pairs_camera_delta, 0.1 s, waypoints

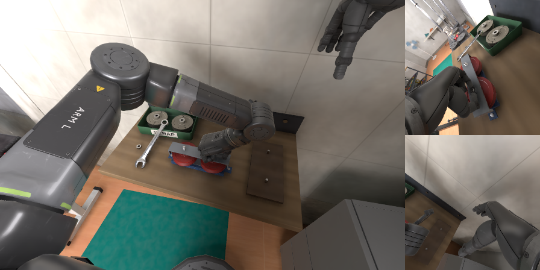R 250 -150 341, 2 68 73, 24 -71 66, 96, tips 15 -12 123, 21 106 124, 4 106 125, -13 107 122, -28 104 102. L 35 74 581, 1 69 73, 97 18 -18, 5, tips 18 -31 106, 18 -59 108, 7 -44 71, -10 -40 63, -21 -39 57. Base. Head 14 46. Camera 1416, -2 -68 -73

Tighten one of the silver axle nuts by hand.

R: position x=+0 y=+0 z=-1 rotation rx=-0.2 ry=+0.0 rz=+0.0 | L: position x=+0 y=-1 z=+0 rotation rx=+0.1 ry=+3.7 rz=+4.0 grip=-5 thumb thumb_x=+0 thumb_y=-5 thumb_z=-2 index index_x=+1 index_y=+7 index_z=-3 middle middle_x=+0 middle_y=+0 middle_z=-2 ring ring_x=+0 ring_y=+0 ring_z=-2 little little_x=+1 little_y=+0 little_z=-2 | base forward=+0 left=+0 turn_left=+0.0
